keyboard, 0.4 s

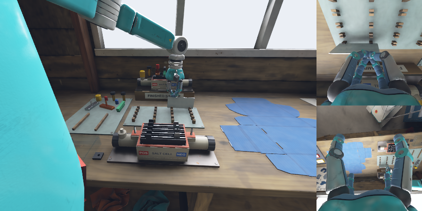R 254 -153 140, 0 100 0, -61 0 79, 126, tips 0 -73 123, 72 0 123, 0 72 123, -72 0 123. L 73 244 570, 0 100 0, -74 0 -67, 0, tips 0 6 122, 6 0 122, 0 -7 122, -7 0 122. Base. Head 53 28. Camera 328, 0 47 88, 100 0 0

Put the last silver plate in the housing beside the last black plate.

L> a3 r31 s31 q25
